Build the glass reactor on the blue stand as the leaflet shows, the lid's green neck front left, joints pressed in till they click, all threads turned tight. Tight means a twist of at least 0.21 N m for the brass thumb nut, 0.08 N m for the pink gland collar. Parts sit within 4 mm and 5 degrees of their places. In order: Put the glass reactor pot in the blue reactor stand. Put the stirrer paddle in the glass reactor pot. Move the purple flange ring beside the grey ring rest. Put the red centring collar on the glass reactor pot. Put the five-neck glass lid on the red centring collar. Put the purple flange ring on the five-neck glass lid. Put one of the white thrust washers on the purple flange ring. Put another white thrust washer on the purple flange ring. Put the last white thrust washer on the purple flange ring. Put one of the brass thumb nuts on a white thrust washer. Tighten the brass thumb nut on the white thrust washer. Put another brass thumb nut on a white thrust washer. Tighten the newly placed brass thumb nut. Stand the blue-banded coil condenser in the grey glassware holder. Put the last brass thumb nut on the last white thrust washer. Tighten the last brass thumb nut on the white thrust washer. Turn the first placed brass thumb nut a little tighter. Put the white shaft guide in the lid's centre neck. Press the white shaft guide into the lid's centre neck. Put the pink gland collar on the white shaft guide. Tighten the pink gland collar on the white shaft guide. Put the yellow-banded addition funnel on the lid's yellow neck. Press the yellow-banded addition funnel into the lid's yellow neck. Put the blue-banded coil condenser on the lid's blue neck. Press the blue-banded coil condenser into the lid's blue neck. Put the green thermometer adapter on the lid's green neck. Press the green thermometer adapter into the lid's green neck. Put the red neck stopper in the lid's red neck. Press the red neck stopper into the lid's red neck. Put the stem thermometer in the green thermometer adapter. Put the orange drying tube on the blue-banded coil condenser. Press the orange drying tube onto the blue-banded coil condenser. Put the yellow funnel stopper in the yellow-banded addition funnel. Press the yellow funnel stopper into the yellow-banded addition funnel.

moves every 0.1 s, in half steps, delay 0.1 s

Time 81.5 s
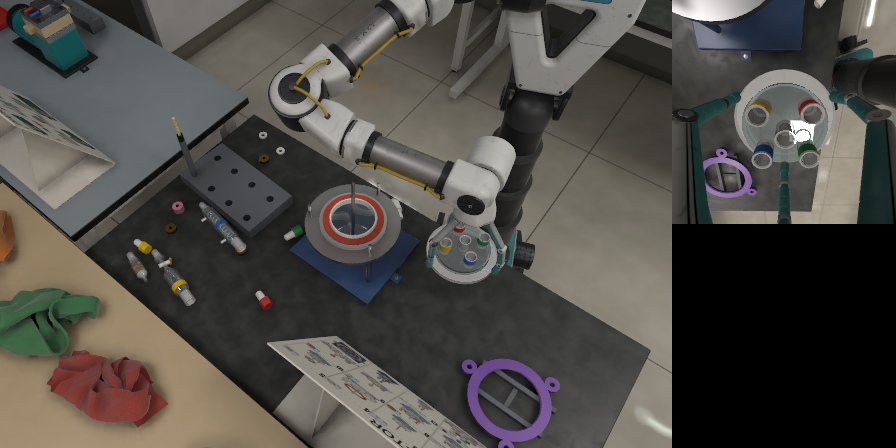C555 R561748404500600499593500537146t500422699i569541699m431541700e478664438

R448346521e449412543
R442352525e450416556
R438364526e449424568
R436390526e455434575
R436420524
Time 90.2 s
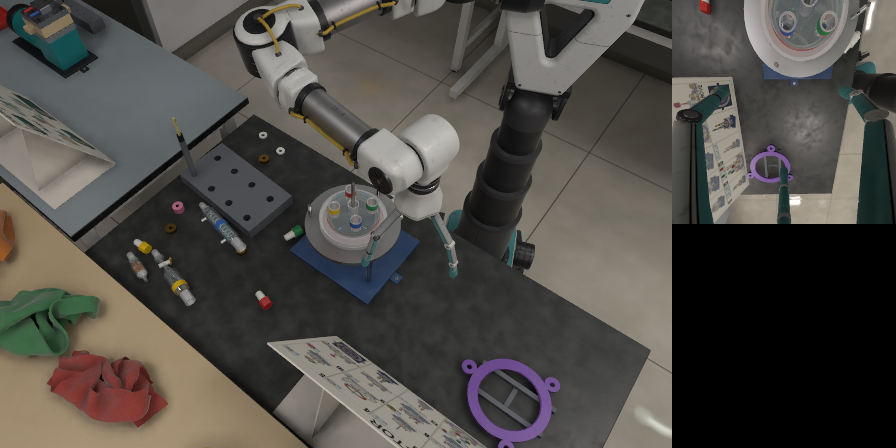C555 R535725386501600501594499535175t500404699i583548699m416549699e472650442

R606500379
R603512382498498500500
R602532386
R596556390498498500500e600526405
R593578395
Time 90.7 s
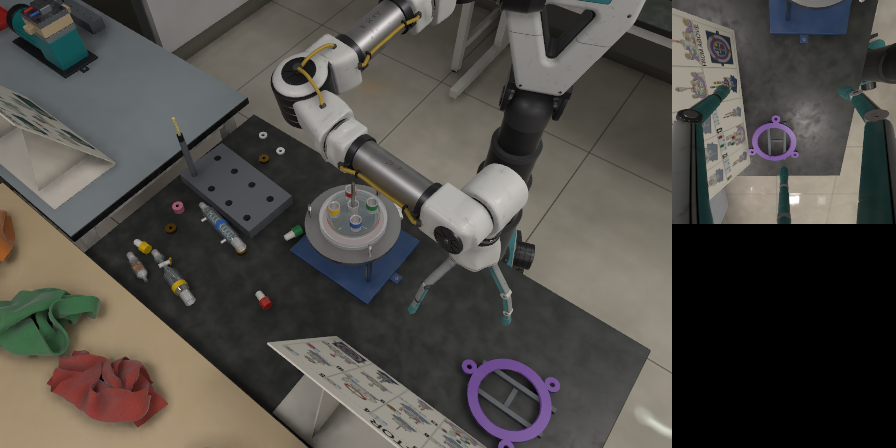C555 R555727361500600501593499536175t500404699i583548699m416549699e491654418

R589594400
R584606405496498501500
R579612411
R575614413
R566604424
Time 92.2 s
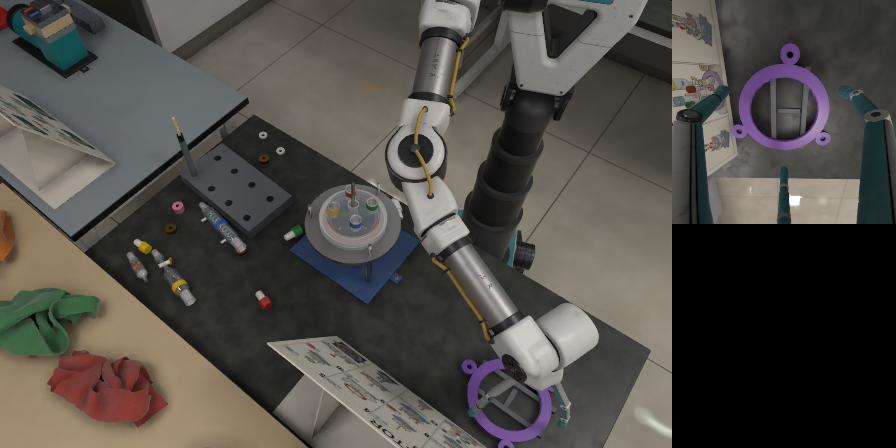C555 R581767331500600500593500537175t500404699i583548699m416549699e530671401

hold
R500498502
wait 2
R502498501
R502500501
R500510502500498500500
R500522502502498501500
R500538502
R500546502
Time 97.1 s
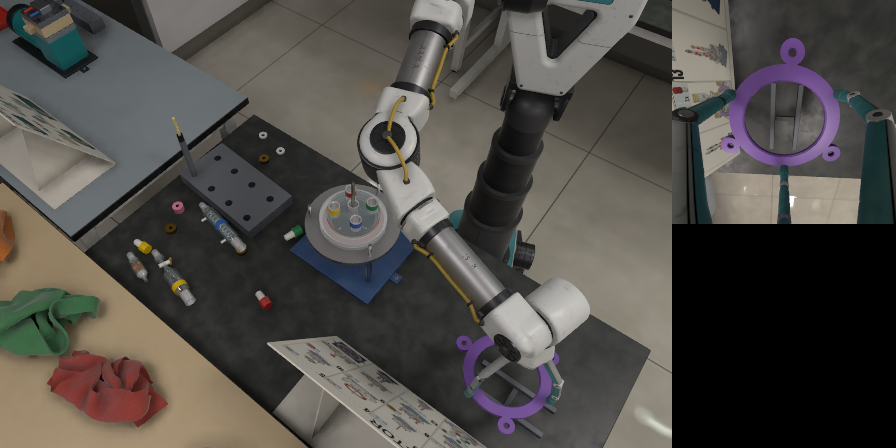C555 R575756338500600500591500542160t500414699i575544699m425544700e517666404

R455396559500490500500
R444378574500488500500
R434370584502484500500
R426370592502482500500
R420378602502480500500
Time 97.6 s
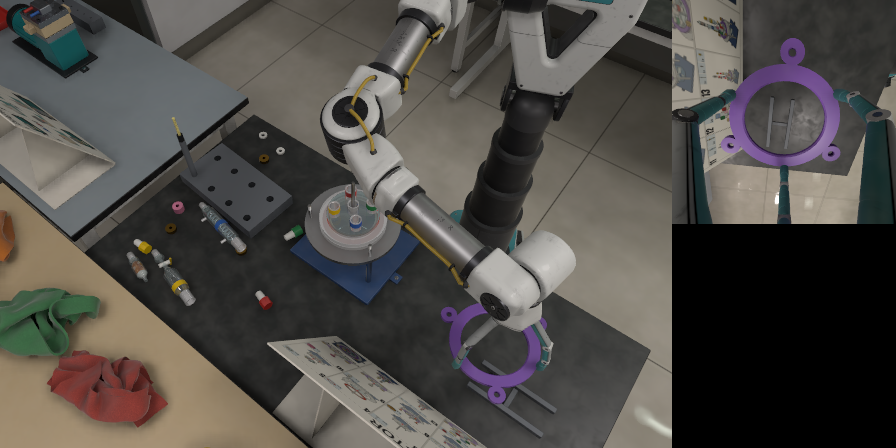C555 R565735350500600500587500549160t500414699i575544699m425544700e498655412

R414392610502480501500t500523504i470483504
R408410620502478501500
R401428625502478501500
R397448633502476500500
R393462634502476500500
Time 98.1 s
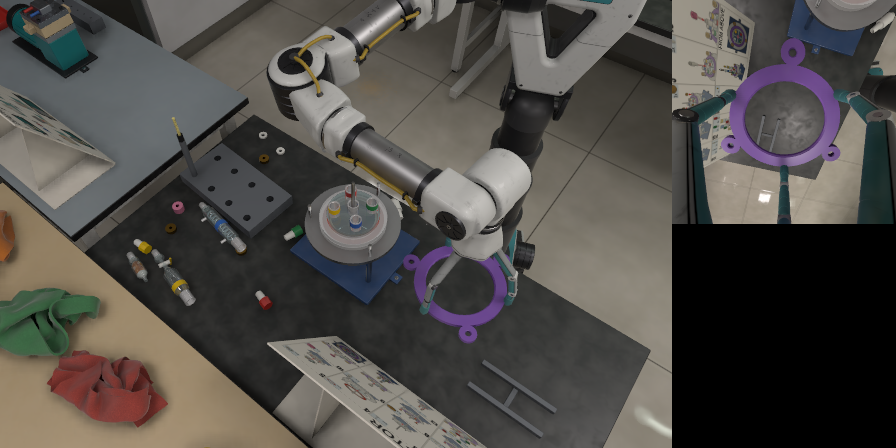C555 R547717372500600499579500561160t500415699i575544699m425544700e477647432

R391470636502476500500
R394474637502476501500e426472669
R395476635502476501500e437466678
R399476632502476501500
R402478627502476500500
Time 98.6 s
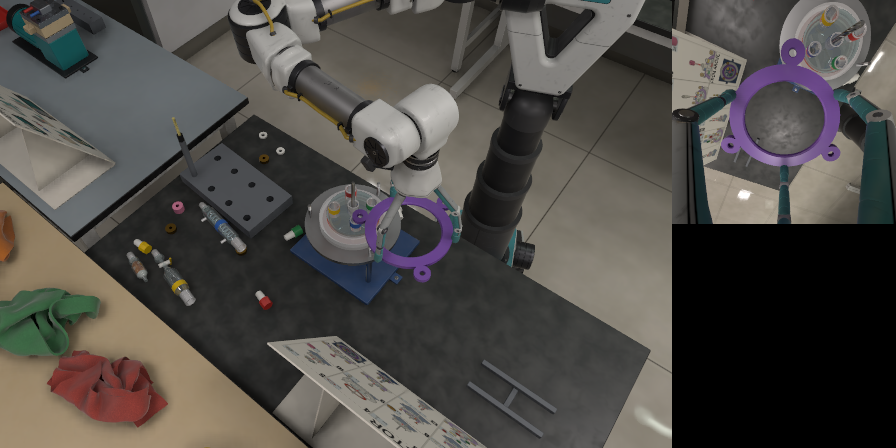C555 R525712398500600499568501573160t500415699i575544699m425544700e462641465

R406482622502476500500
R412490612502480500500
R424500599502482501500
R446514573502488501500
R466532547500492502500
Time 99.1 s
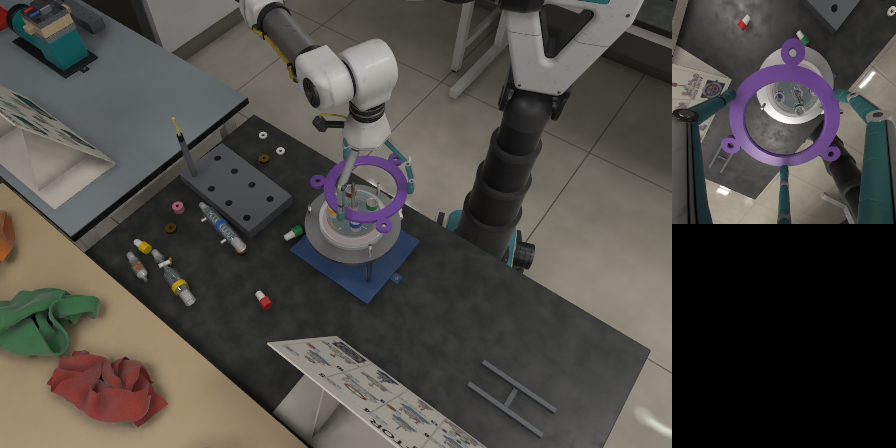C555 R507710420501600500557500582160t500415699i575544699m425544700e461637498

R483560525
R495586512
R499604504i471481504m529484505
R502608501
R502590501
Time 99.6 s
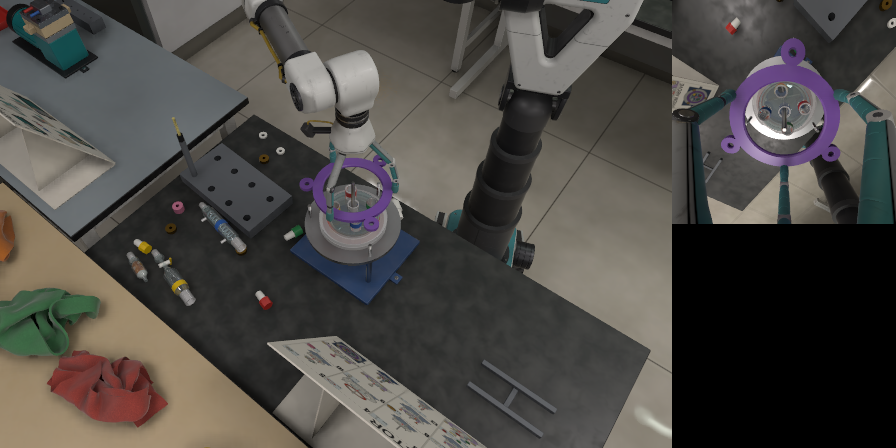C555 R503725424500600500555500584160t500415699i575544699m425544700e461639500

R502566501
R505536503
hold
hold
R502498501
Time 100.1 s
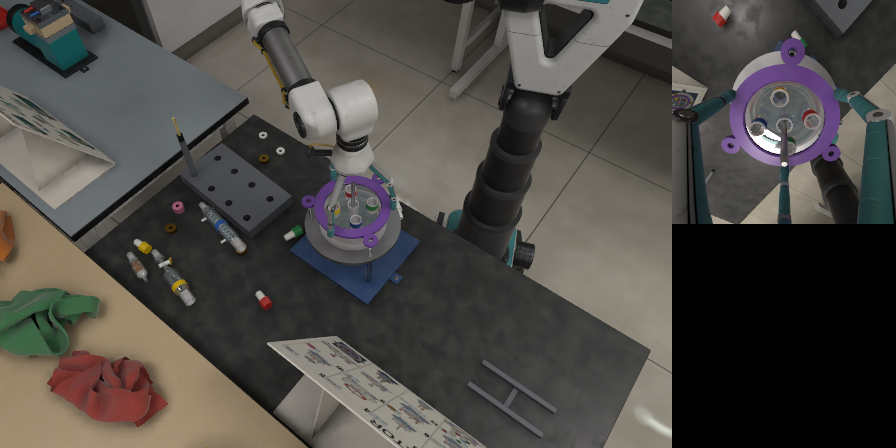C555 R503736425500600500555500584160t500415699i576544699m425545700e461641499

hold
hold
Ri470483504
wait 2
R504504501
R504512501
R504520501
R504522501
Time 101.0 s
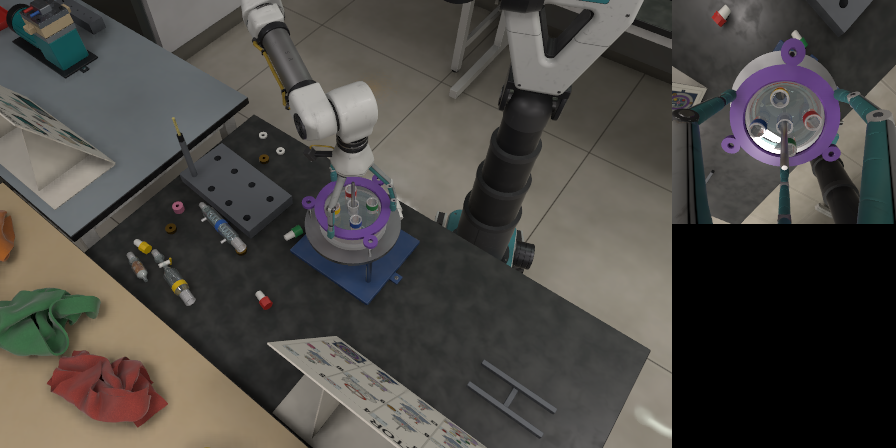C555 R503738424500600500555500584160t500415699i575545699m425545700e461642499

R504524501
R502524501
R502520501
R502516501
R504510501
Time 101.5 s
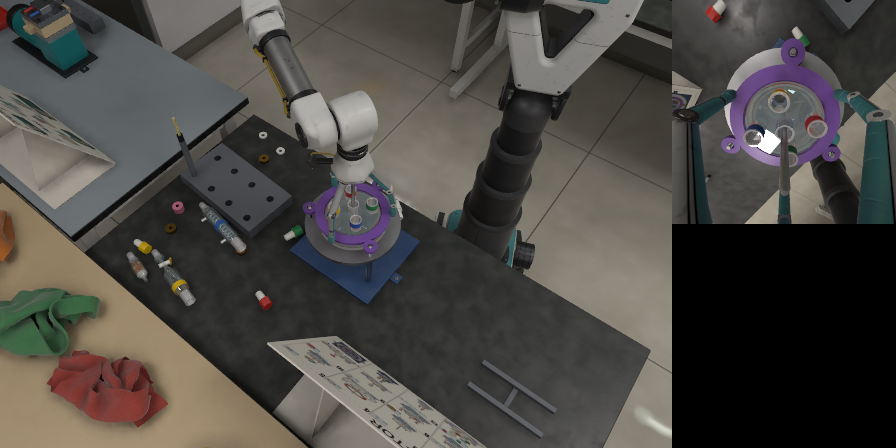C555 R503743425500600500555500584160t500415699i575545699m425545700e461643497

hold
hold
hold
R502500501t501521504i473483505m527484505
Rt501512504i482489505m518489505
Rt500501503i495496504m505497503
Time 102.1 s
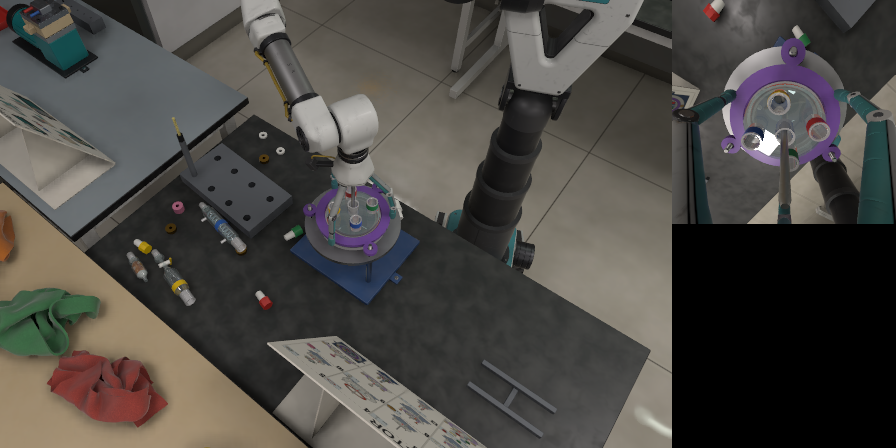C555 R503744424500600500555500584161t500415700i575545699m425545700e461643497

Rt500497501i505502501m495502500
Rt500493500i507503500m492503499
R502500500t500491499i506503499
Rt500493499m496502499
Rt500497499
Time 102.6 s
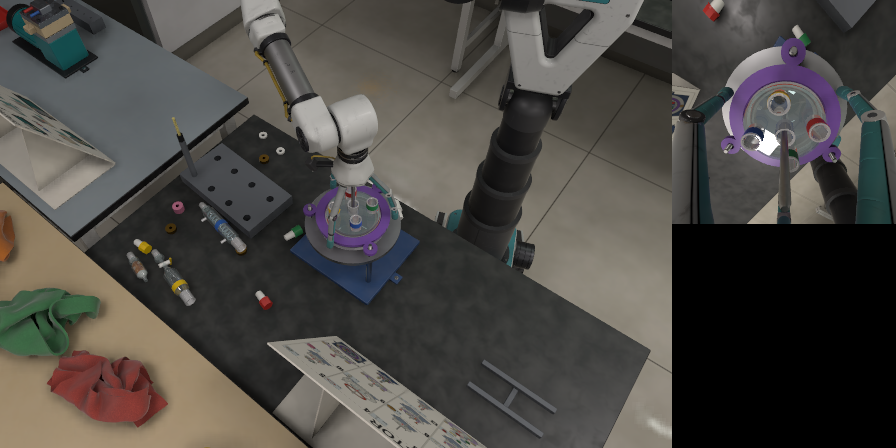C555 R503744424500600500555500584175t500405700i583548700m417548700e461643497

hold
R502490501t500505500i496497500m505497500
R502480501t500511500i491495500m510495500
R502466501t500511500i490495500m510494500
R502450501502500501500t500511500i495498500m509495500
R504438501t500506502i491495503m509495503
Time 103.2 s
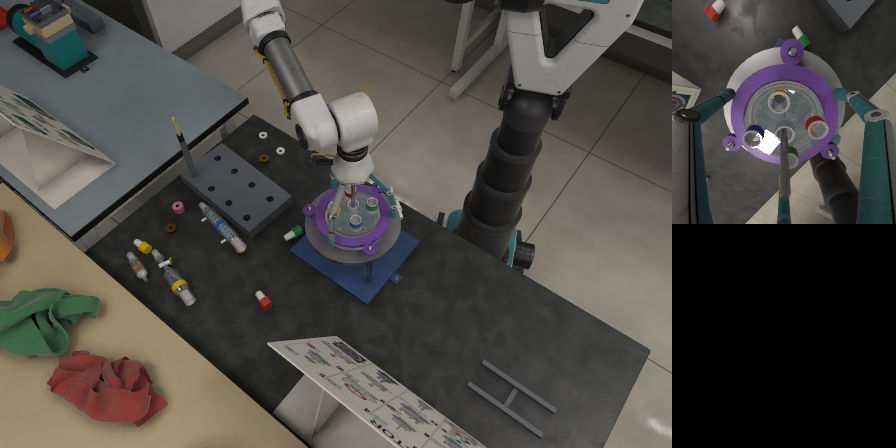C555 R503741424500600500555500584158t500415700i574543700m426543700e461642498

R504432501505500503500t500508501i488493502m511494502
R504422501507502504500t500508501i487492502m511493502
R503410503512506507500t500501498i503501498m499500498e497484486
R502402508515514511500t500502499i503501498m500500498e497484478
R503402512518522514500t500507499i499499498m503498498e496482466
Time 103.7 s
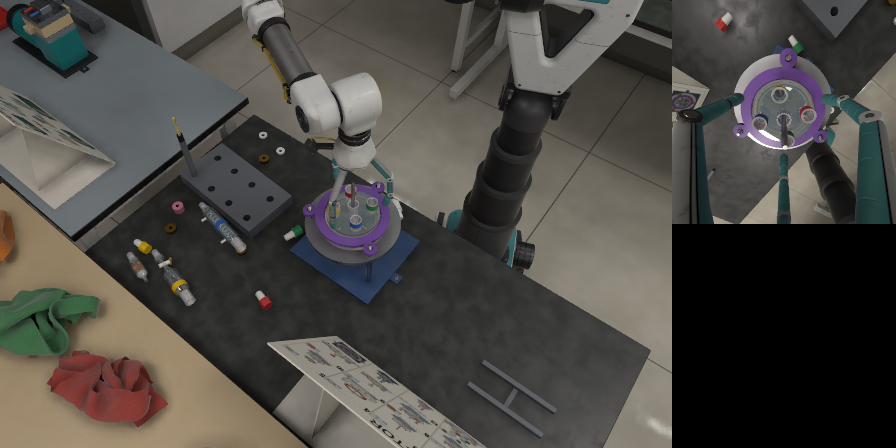C555 R503727425497600504556498583137t500424700i565538701m437536701e461640496

R508418523518528514500t500511500i493496499m508496499e496486474
R513446536514530513500t500511500i491495500m509495500e498492492
R520484555508530508500t500511500i490495500m510494500
R530522573503532505500t500511500i490494500m510494500
R539554591498534500500t500511500i490495500m510494500
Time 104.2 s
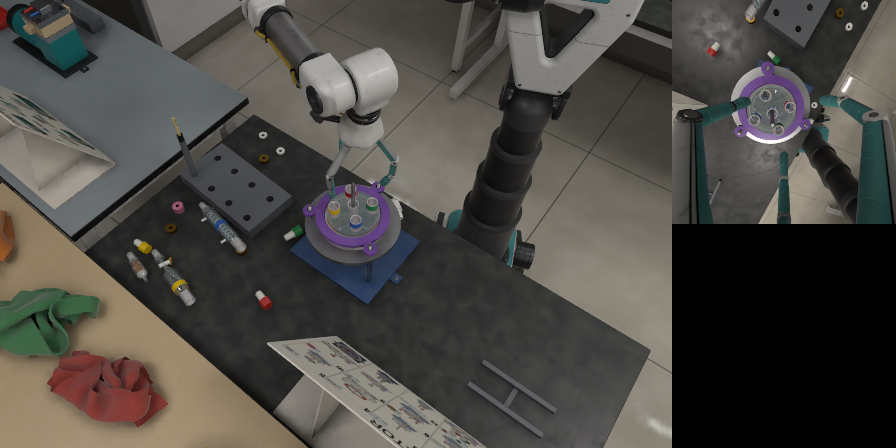C555 R504715432492599514571496570109t500440700i555532700m448530700e460638495

R545576606495536497500t500511500i490494500m510494500
R546590610495540495500t500511500i490494500m510494500
R544600604493544496500t500512491i490494499m510494490
R537606590493548496500t500512481i490494490m511494480
R528608571491550498500t500512471i490494480m510494470
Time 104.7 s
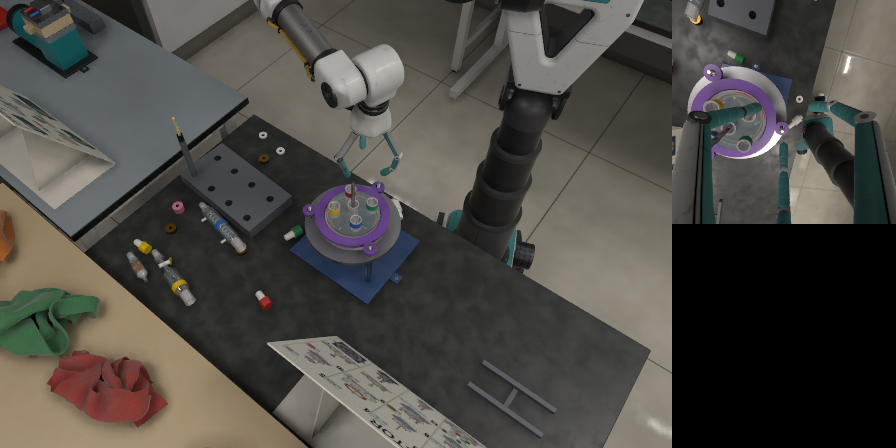C555 R512732451496599513587497549070t500460695i539523699m466519694e463637511

R520608557490550500500t500511477i490494470m509495478
R518608547488552501500t500511487i491495478m508496488
R514608540488552501500t500509496i491495488m507496497
R513606536488552501500t500504499i493496497m504498499
R512604530490548500500t500502500i496498500m502499500
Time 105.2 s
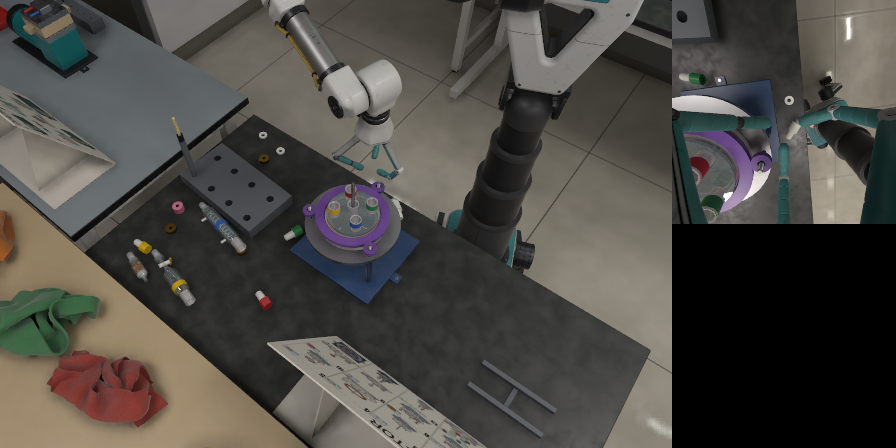C555 R516754461500600506599499516035t500477667i522513668m480511668e464638513

R511600526490544502500t500506497i493496496m507496496
R509586520492534502500t500514493i486492492m516491492
R508568515494522501500t500499501i500500501m499500501
R504544507i505503504
R503524505498506500500
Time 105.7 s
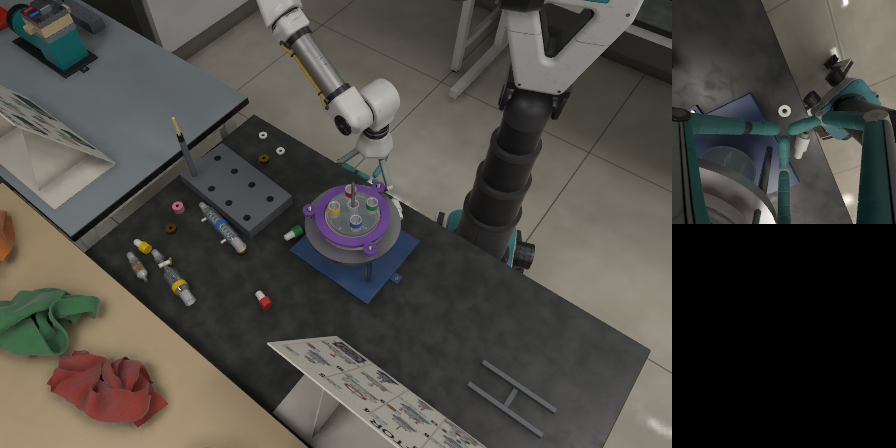C555 R517772465500600501600500492017t500484665i513508665m488507665e463644508

R502510501t500498501m497502501
hold
hold
hold
hold
hold
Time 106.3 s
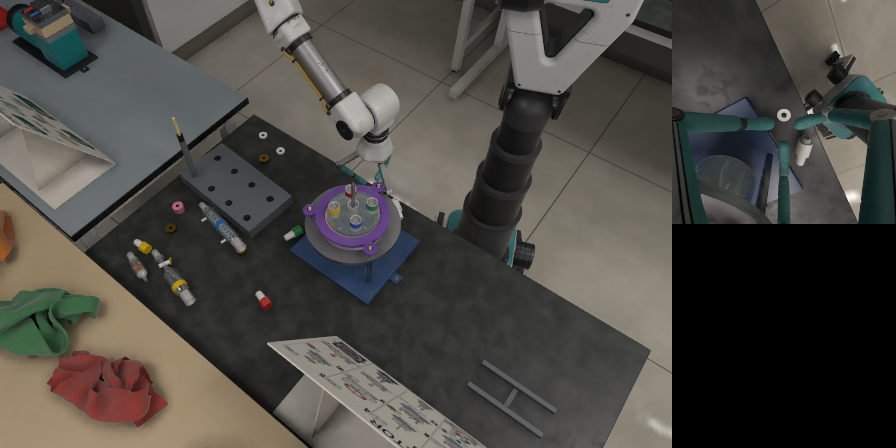C555 R517774465500600500599500490030t500479668i518511668m482510667e463645507

R502506501
R502518501
R502540501
R502556500501500498500e498528466
R502562500
R500558500
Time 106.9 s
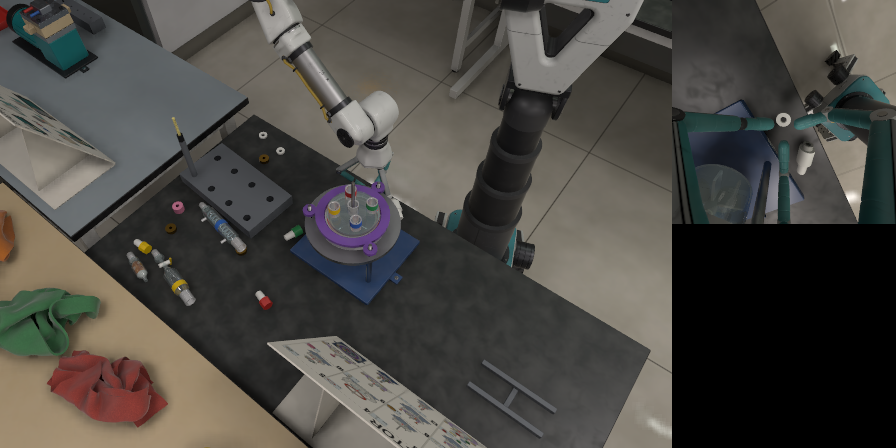C555 R517782465500600501599500490030t500479668i518511668m482510667e462649502

R502546501
R503534503
R504520501
hold
hold
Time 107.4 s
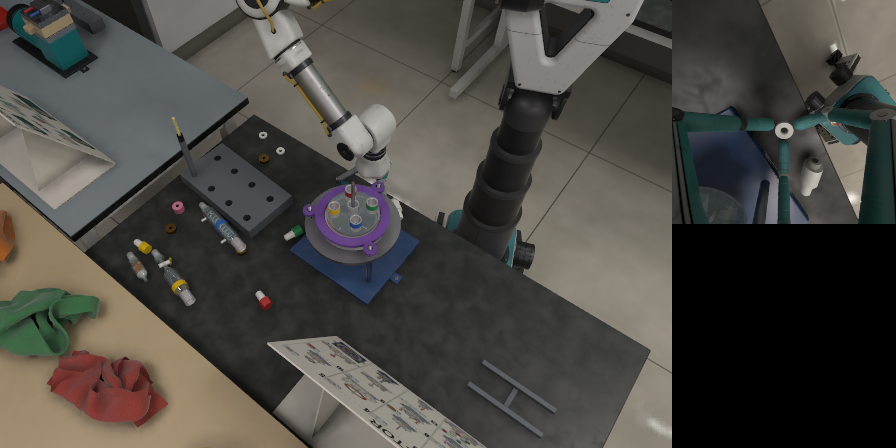C555 R517788465500600501599500490029t500479666i518511668m482510667e463653498

hold
Rt500501501i498498500m502499500
Rt500504501i496497500m504498500
hold
Rt500504501i496498500m504498500
Rt500503501i496498500m504498500
Rt500499501i499500500m501500500
Rt500502499i496498498m504497498
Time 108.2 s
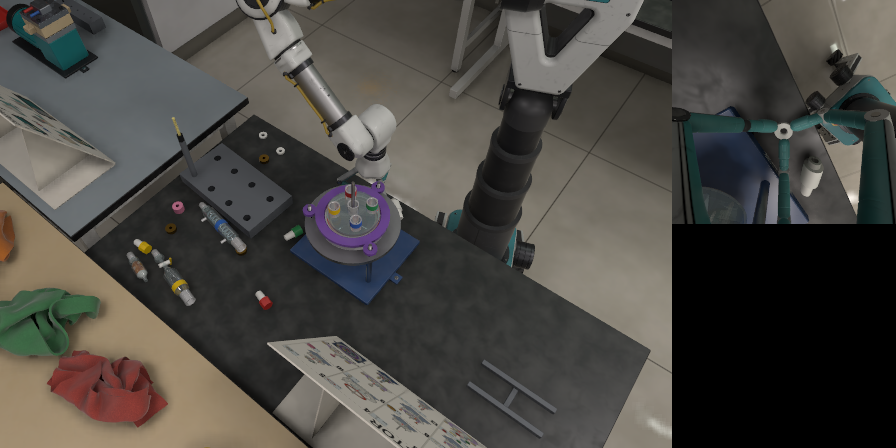C555 R517789465500600501599500490019t500484666i514508667m486508667e463653498

Rt500506497i492495495m508495495
Rt500508496i489494494m511494494
Rm510494494
hold
Ri490494494
hold
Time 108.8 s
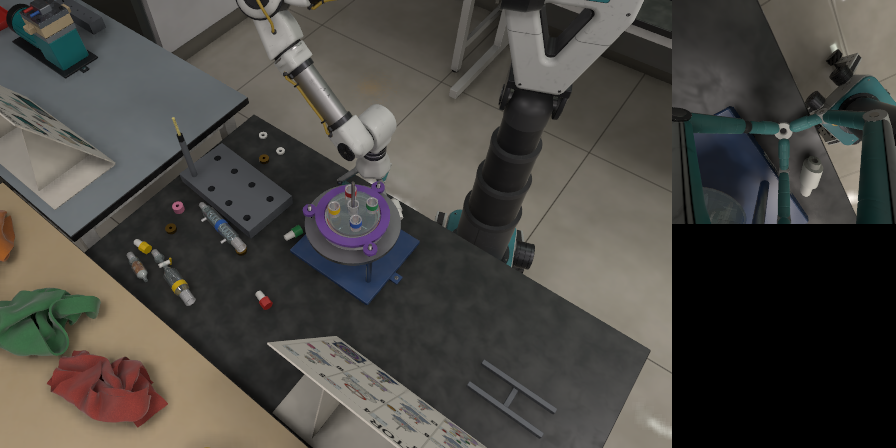C555 R517789465501600501599500490017t500487664i513507667m487508666e463653498

hold
R502490501
R501478504498500500500
R498458509496502501500
R493440514492504502500
R482422521488508503500
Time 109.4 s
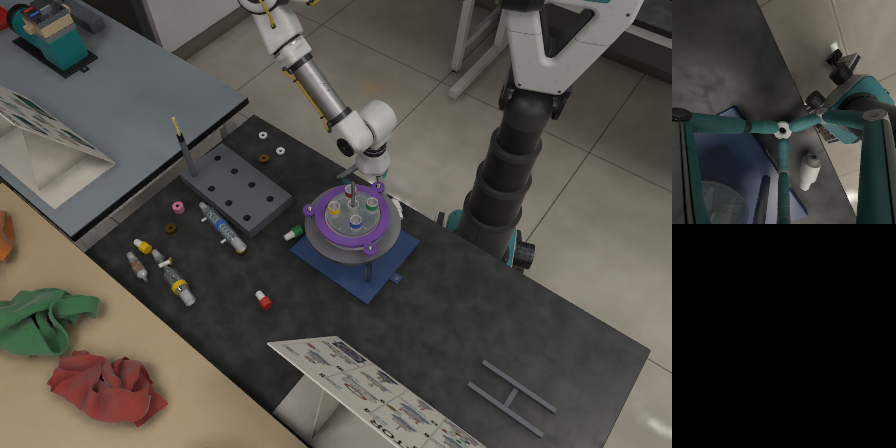C555 R516784466500600499599500489017t500486665i513507666m487507666e463650502

R471408524486514501500
R459398518488518501500
R452394506490518500500
R449394486496516501500e540412603
R446398466498514500500t500507496i490496495m510495495e539434583
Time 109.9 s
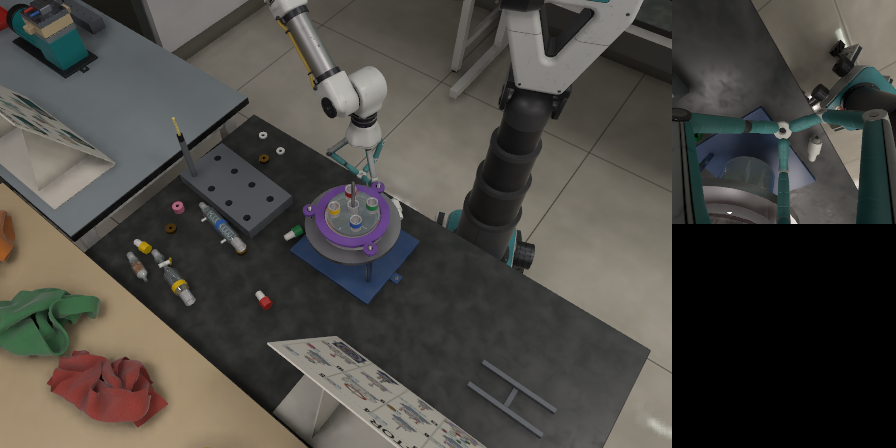C555 R508765468499600492598499479017t500486665i513507666m487507666e467631523

R444400450501512498500
R443406438503512497500
R441418426505508497500
R440434416505506497500
R439448404505504497500
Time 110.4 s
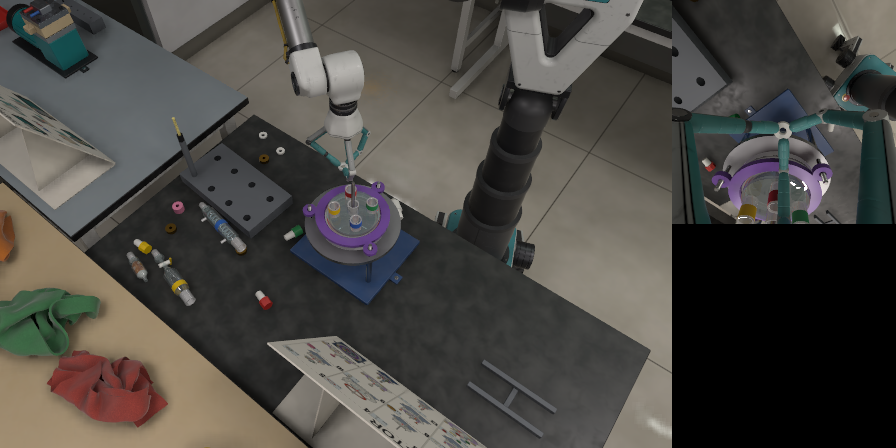C555 R496748456500600494596499472016t500486664i513507666m487507667e471626529

R438460398503504495500
R439468396503502497500
R442472397503502497500
R448482406506502501500
R455490418507502502500
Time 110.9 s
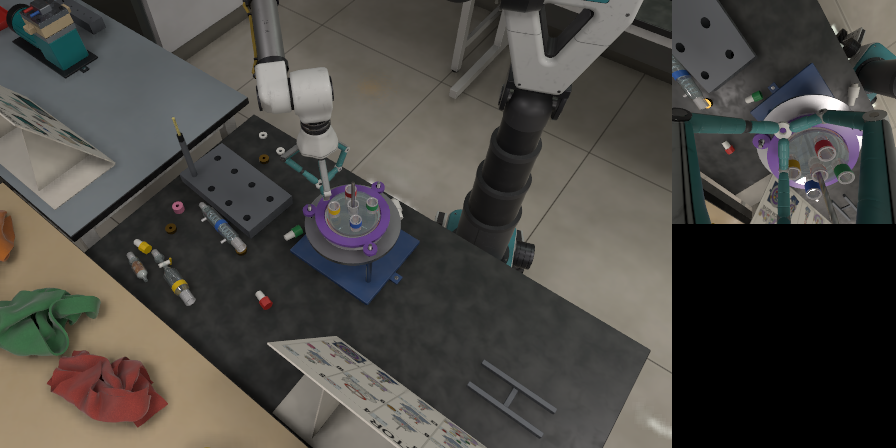C555 R484742436502600498595497470016t500486664i513507666m487507667e465633517

R469502442
R481510464503500503500
R494512483
hold
R502502500
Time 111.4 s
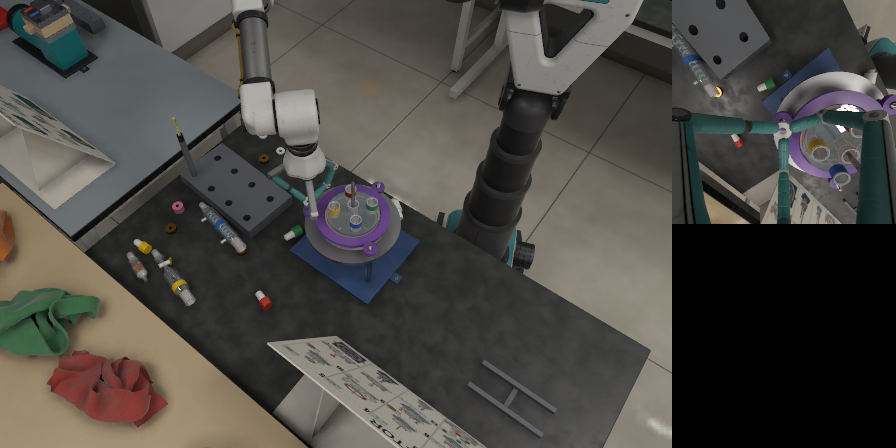C555 R480743428501600501595499470016t500486664i513507666m487507667e463638509

hold
hold
Ri491494495
hold
hold
R503502503
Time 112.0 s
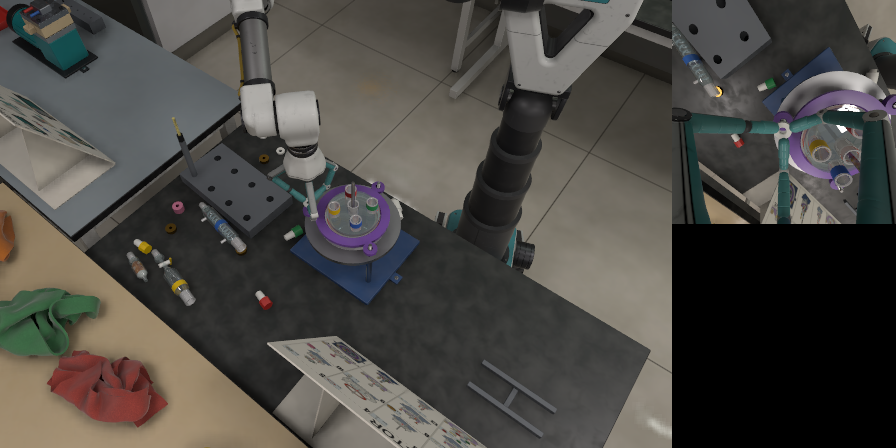C555 R479743428501600500595500470016t500486664i513507666m487508667e463638509

R505508503
R505514503
R505518503
R502520501
R502520501
